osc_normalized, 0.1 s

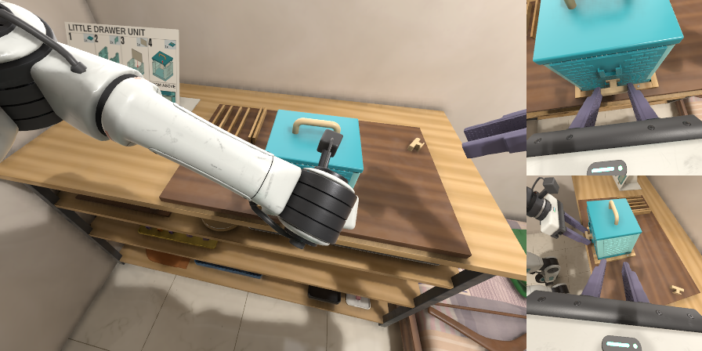R 418 -328 266, 40 58 -71, 82 -57 0, 34. L 427 -90 95, 58 -14 -80, -23 -97 0, 55. Base. Camera 149 -1 487, 67 -1 -74, -1 -100 0

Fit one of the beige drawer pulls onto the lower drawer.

[0.000, 0.000, 0.000, 0.000, 0.000, 0.000, 0.47, -0.003, 0.000, -0.024, 0.000, 0.000, 0.000, 0.31, 0.000, 0.000, 0.000]
